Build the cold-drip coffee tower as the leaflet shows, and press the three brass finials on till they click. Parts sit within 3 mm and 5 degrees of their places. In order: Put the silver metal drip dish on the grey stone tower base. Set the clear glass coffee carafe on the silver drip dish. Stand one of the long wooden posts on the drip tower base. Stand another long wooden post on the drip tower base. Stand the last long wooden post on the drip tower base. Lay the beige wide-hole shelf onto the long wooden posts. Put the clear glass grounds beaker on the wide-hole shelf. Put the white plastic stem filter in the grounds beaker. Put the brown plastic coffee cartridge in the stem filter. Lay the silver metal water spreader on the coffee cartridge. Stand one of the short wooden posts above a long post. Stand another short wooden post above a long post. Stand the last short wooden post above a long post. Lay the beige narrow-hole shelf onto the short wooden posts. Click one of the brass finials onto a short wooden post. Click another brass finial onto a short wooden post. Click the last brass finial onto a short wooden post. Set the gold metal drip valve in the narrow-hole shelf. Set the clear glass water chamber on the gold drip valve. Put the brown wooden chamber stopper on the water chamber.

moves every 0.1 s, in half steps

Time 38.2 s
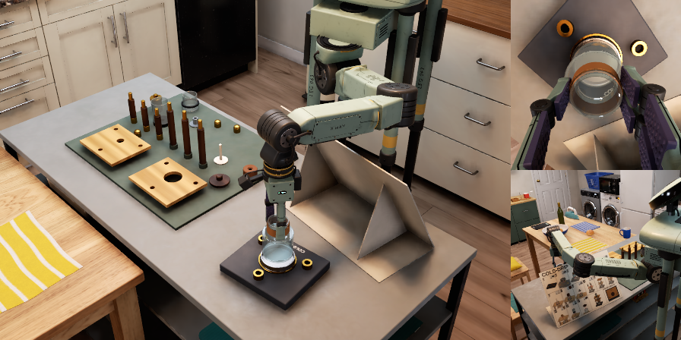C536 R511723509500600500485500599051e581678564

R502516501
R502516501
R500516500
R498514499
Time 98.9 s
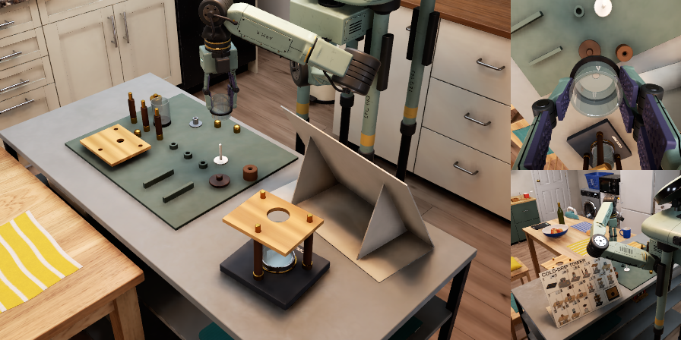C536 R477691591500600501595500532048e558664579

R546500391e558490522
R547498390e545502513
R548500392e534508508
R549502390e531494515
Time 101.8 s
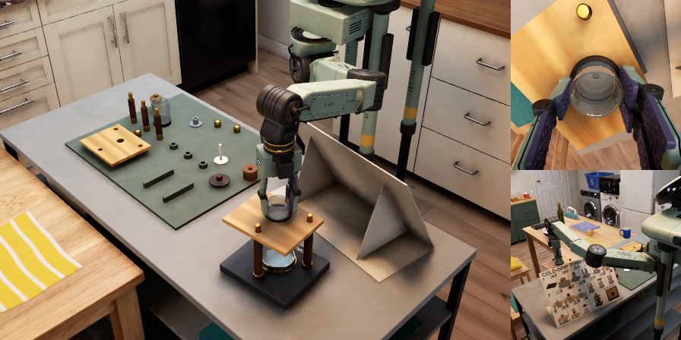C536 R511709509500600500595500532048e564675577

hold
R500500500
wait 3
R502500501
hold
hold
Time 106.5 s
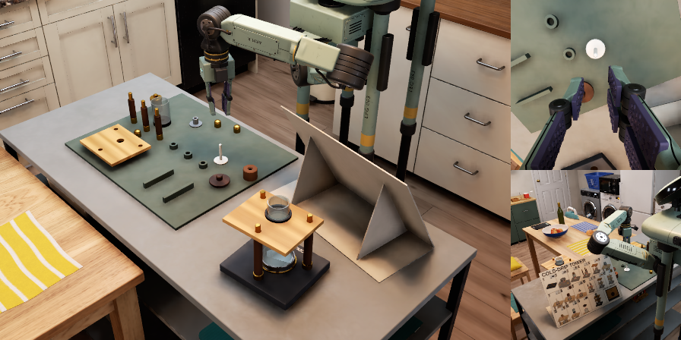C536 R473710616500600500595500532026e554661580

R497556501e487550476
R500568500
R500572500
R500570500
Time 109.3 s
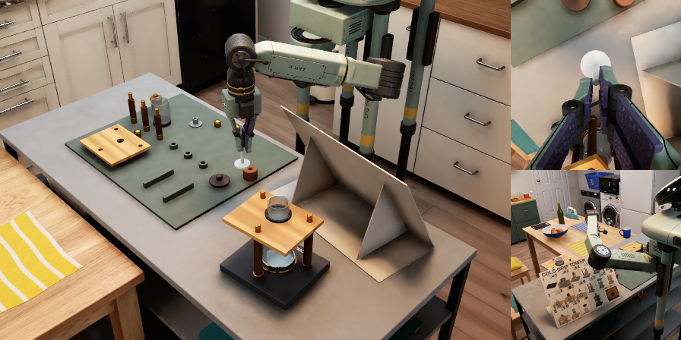C536 R491706565500600501595500532006e576670583

R536448399
R536448399
R536448399
R536448399
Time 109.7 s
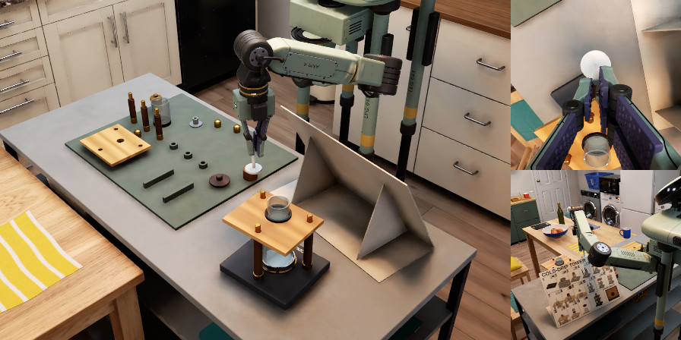C536 R499695544500600501595500532006e573668583

R537448398
R536454399
R535460397
R535478397
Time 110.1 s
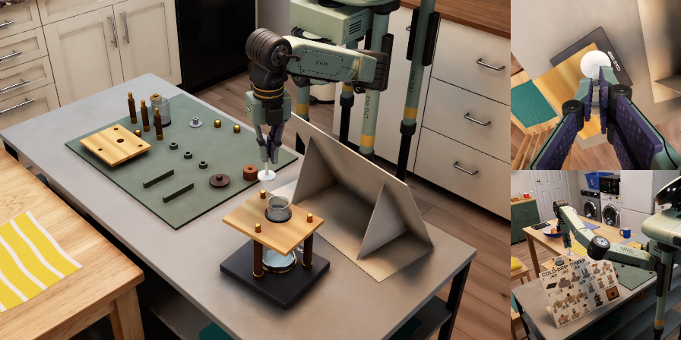C536 R506685523500600501595500532006e564664581

R536498399
R528510420
R517508446
R507504472
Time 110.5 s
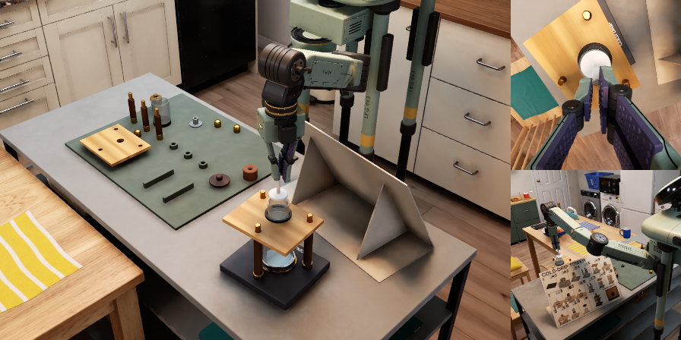C536 R511686509500600501595500532006e554663579

hold
hold
hold
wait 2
R498500499
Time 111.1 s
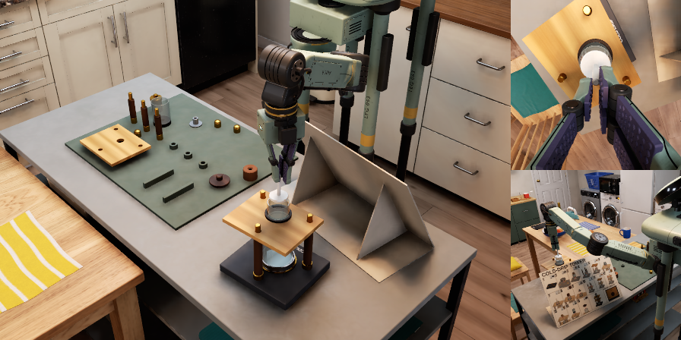C536 R511687508500600500595500532006e553663579

hold
hold
hold
R500508500
R500518500
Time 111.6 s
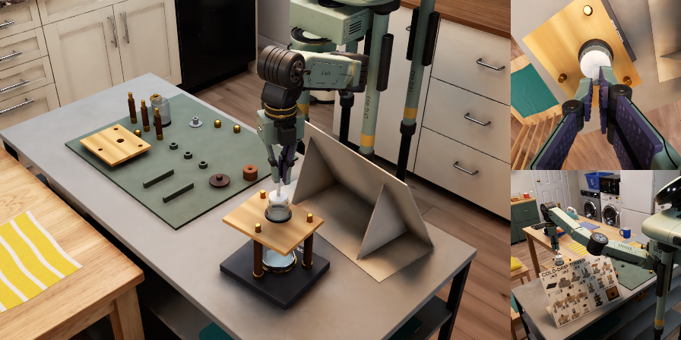C536 R511688508501600500595500532006e553664578

R500524500
R500522500
R500528500
R500538500
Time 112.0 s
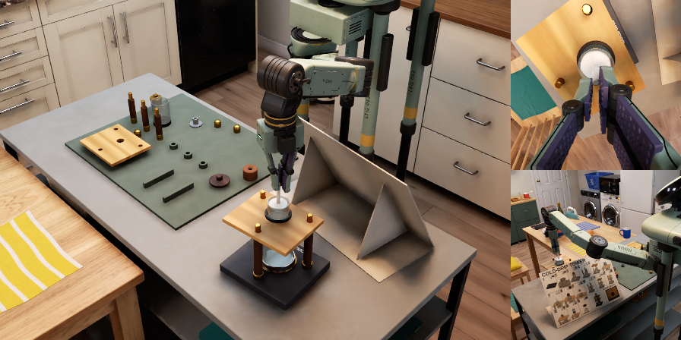C536 R511693508501600500595500532006e556666578

R500544500
R500544500502500501500
R500536500
R500526500
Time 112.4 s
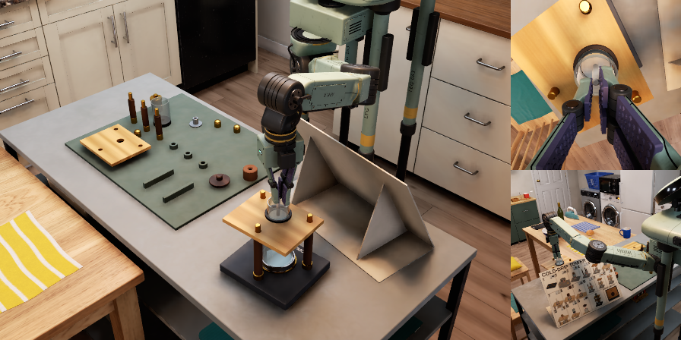C536 R511701508500600501595500532006e560671577

R500512500
R500504500
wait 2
R500502500500500500513
hold
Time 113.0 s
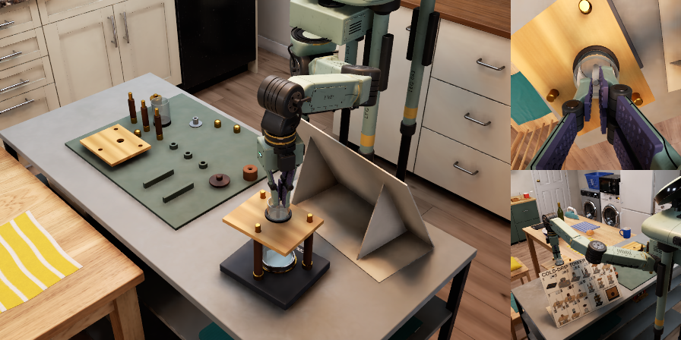C536 R511702508500600501595500532007e560672577

hold
hold
hold
hold
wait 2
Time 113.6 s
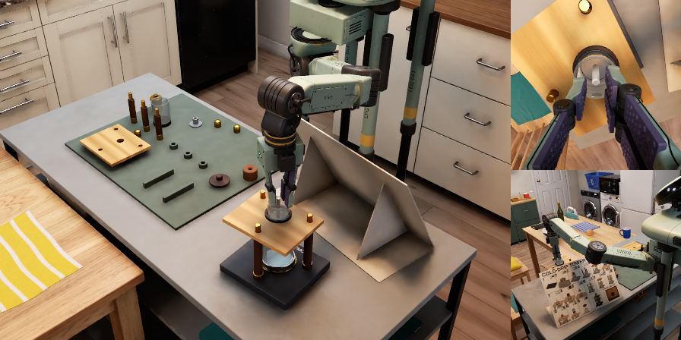C536 R511703508500600501595500532020e560672577

R499482502
R494466508500500500537
R483462525498498499500
R470470543498494499500
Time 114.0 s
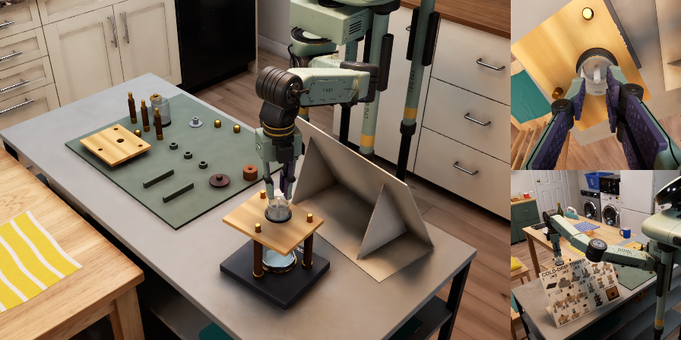C536 R510697510500600500595500532025e560669578

R455486565500490500500
R443498585502490501500
R438510594502488501500
R436514598502488501500
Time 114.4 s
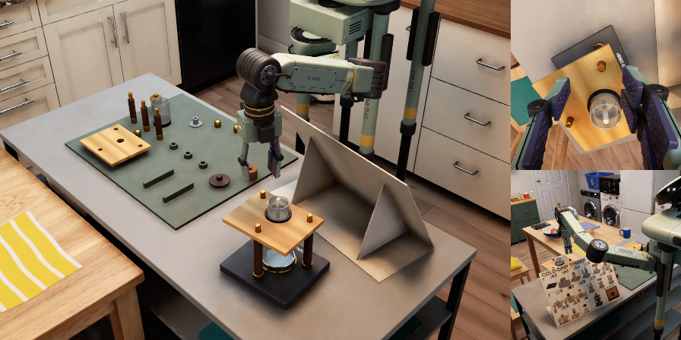C536 R499696526501600500592500539057e564668579

R442516596502488501500
R443516603502488501500
R450516607502488501500
R457516606502488501500
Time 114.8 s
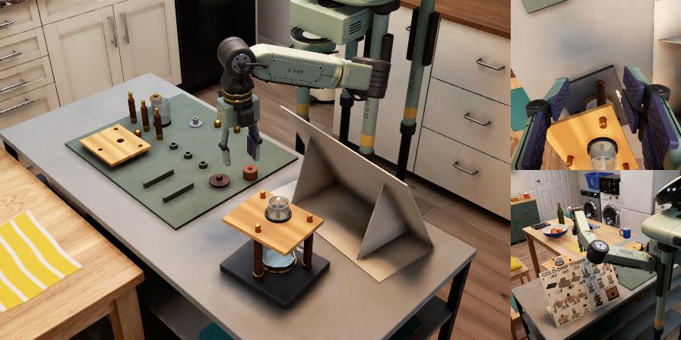C536 R488699547501600499588500547057e566668580

R468516611502488501500
R481516611502488501500e517488511
R496514614502488501500e524486514
R507516613502488501500e530488517
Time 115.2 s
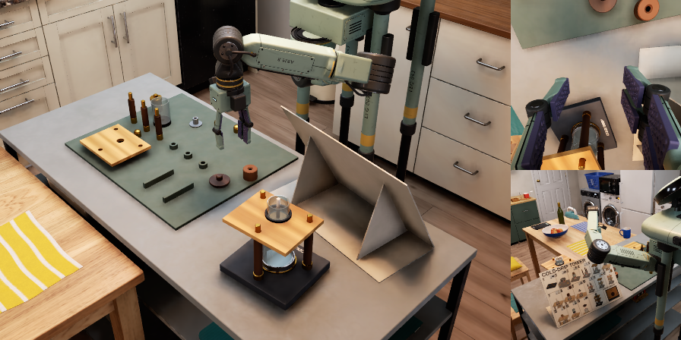C536 R484703570501600499584500554057e570666582

R520520605504490502500e536496518
R529528596504490502500
R530548575502492501500
R526572553503494499500
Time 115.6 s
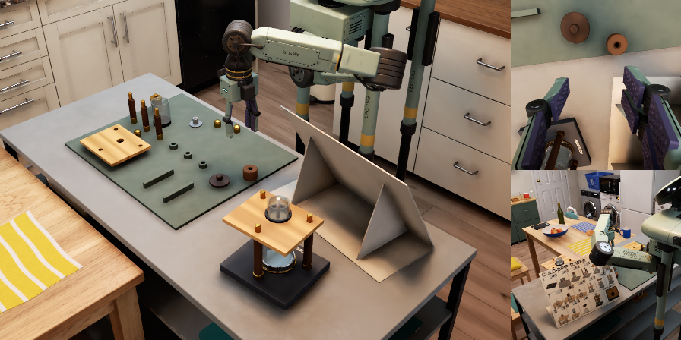C536 R489709589500600499580501560057e577665585

R522592542503494499500
R519592534
R515574525502498501500
R510550516502498501500
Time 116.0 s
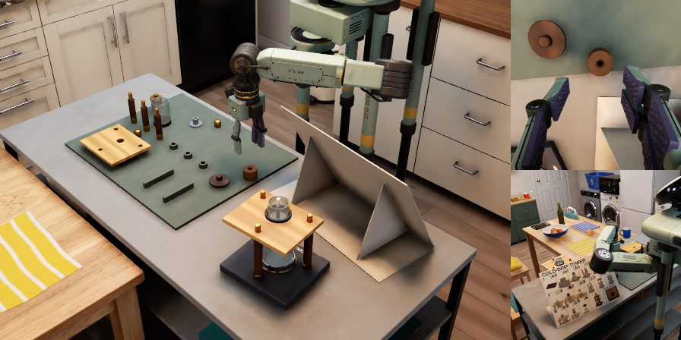C536 R493727596500600499578500562057e582672585

R505524507
hold
R500500500
hold
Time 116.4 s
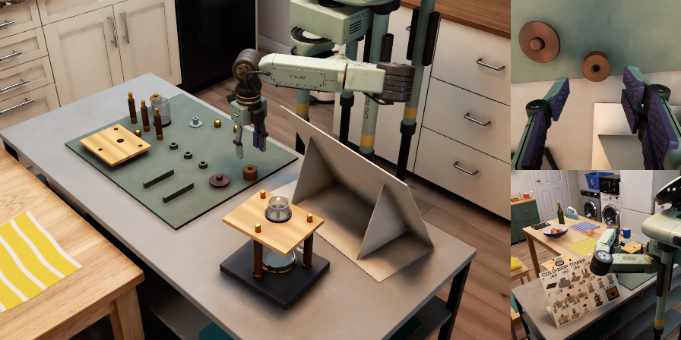C536 R494730597500600500578500563057e583674585

Re501494503
Re504474511
Re504454520
Re504446524
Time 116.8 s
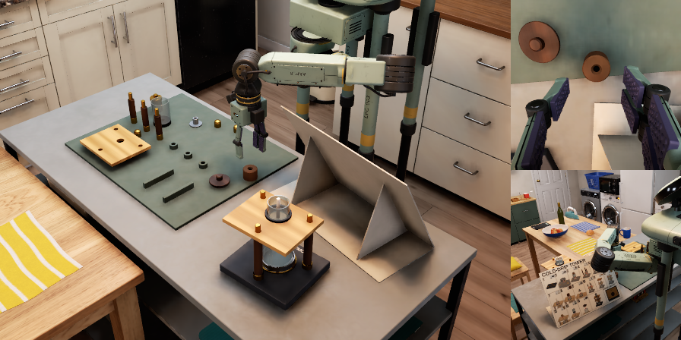C536 R494730597500600500578500563057e583669587

Re502462519
hold
hold
R500516500e503526488
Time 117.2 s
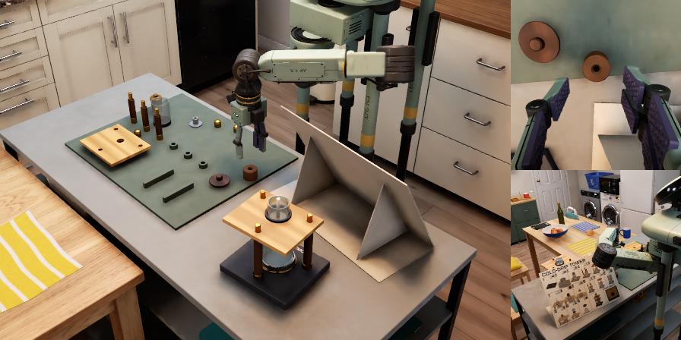C536 R494730597500600500578500563057e583664589

R500534500e500550478
R500552500e498550477
R500560500
R502552501
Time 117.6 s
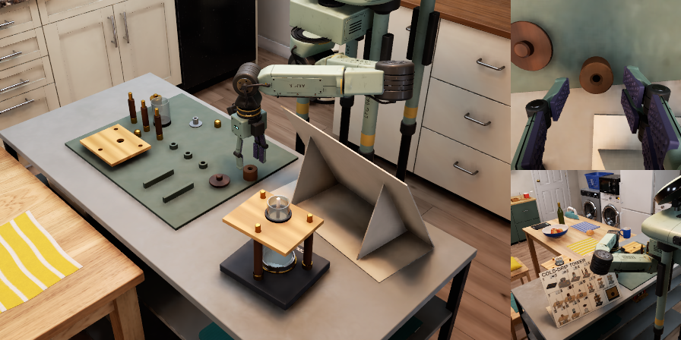C536 R494741597500600500578500563057e583673585

R499534502500500500494
R500516500
R500506500500500500477
R500502500
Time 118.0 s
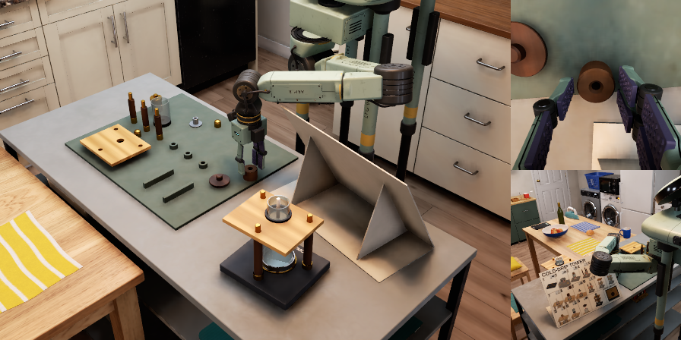C536 R494744597500600500578499563044e583675585

R500502500
hold
hold
R497486496500500500490
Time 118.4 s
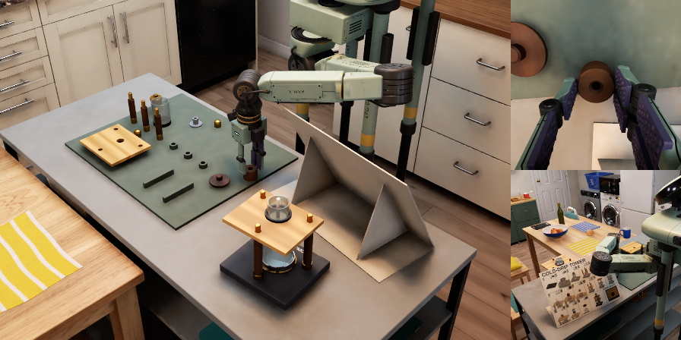C536 R494744597500600500578500563039e583675585

R491464491500498500500
R483428480500494500500
R475404470500492500500
R462392455500488500500
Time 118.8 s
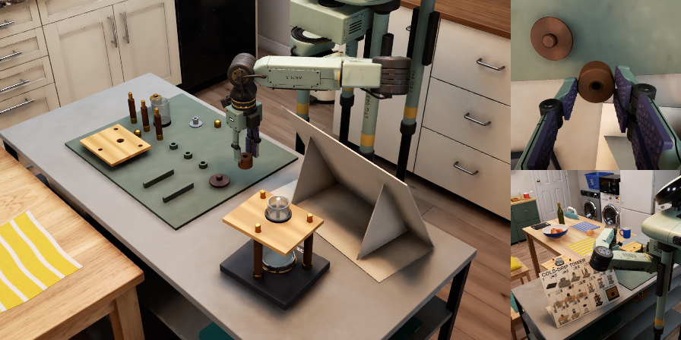C536 R490728593500600500575500566039e581670585

R456396440500486500500e452474488
R453404424500482500500e446492478
R459418415500482500500e447492481
R471432408498480499500
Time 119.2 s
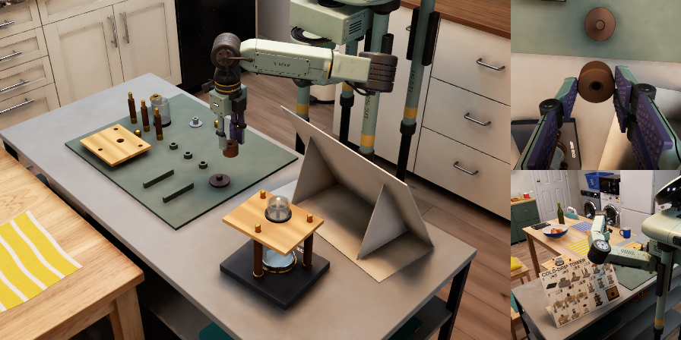C536 R481710577500600501567499575039e571666582

R487444404498480499500
R504450400498480499500
R520454401497480501500
R534458408497480501500
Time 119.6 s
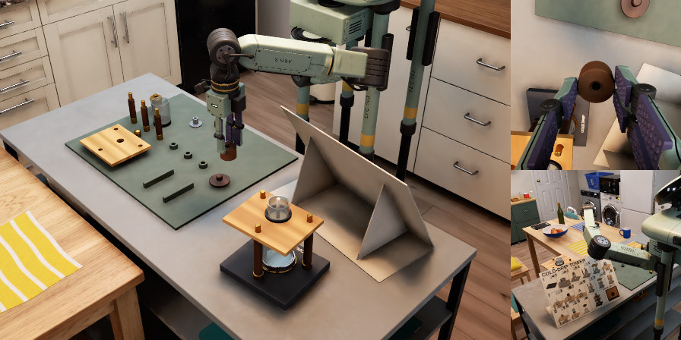C536 R482699558500600501555500583039e566662582

R546460411498480499500
R554462413498480499500
R556466418498480499500
R562468419498480499500
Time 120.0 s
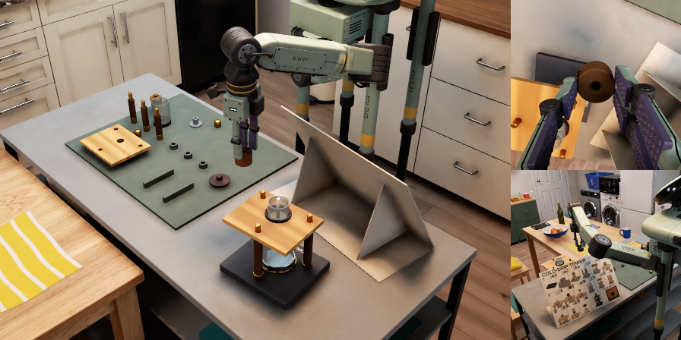C536 R492691540500600501543499590039e566661583

R563474417498480499500
R565482414498478499500
R557492415500478500500
R552500412499478497500e471494495
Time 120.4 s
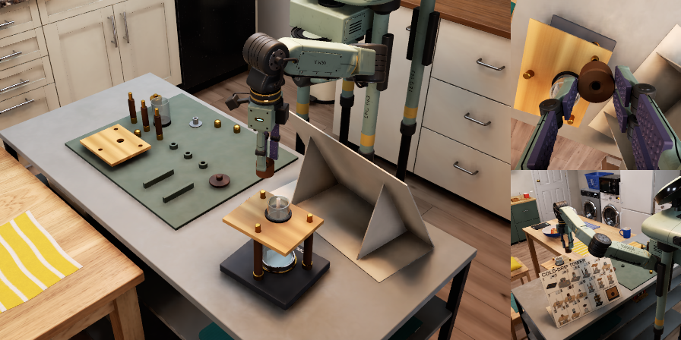C536 R505688523499600501529499596039e564660583

R545508413499480497500e461498492
R530512430498486499500
R517514452498490499500
R508508475
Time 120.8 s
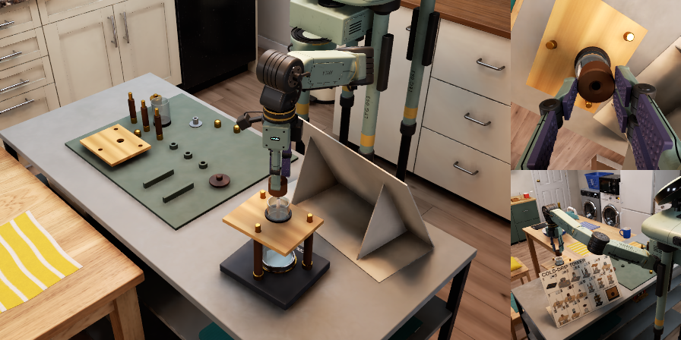C536 R510690510500600501519499598039e557661580

R502504492
hold
hold
R500510500
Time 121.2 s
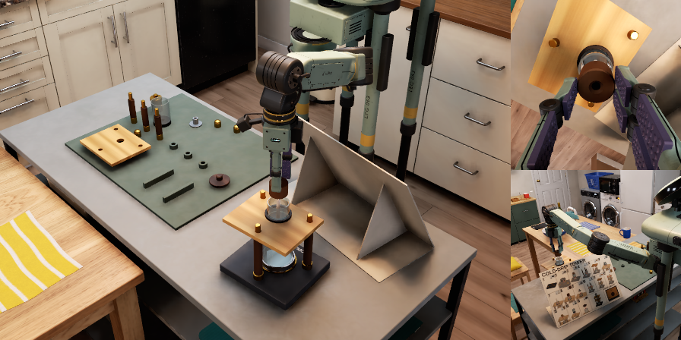C536 R510691510500600501519499598039e556661580

R498518499498500499500
R501522498
R500524500
R500532500
